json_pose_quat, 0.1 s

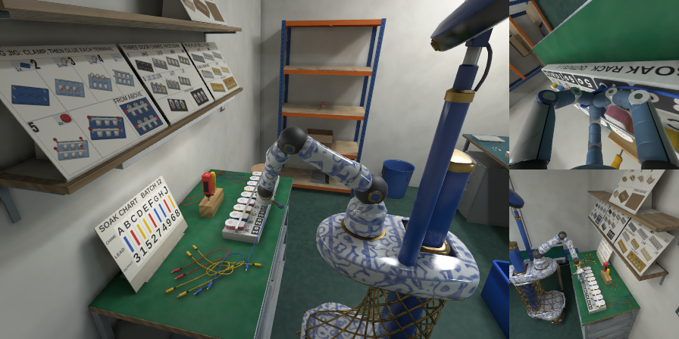R 500 -264 68, 14 -70 -70, 80 50 -33, 1, tips 0 -9 133, 6 4 130, -8 6 134. Base. Camera 266 919 837, 21 -87 -43, -97 -24 0
{"arm": {"position": [0.500, -0.264, 0.068], "rotation": [0.233, 0.392, 0.834, -0.310], "gripper": 0.001, "thumb": [0.000, -0.009, 0.133], "index": [0.006, 0.004, 0.130], "middle": [-0.008, 0.006, 0.134]}, "base": [0.000, 0.000, 0.000]}

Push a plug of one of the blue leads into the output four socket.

{"arm": {"gripper": 0.000, "thumb": [0.000, -0.008, 0.131], "index": [0.008, 0.004, 0.131], "middle": [-0.006, 0.003, 0.131]}}
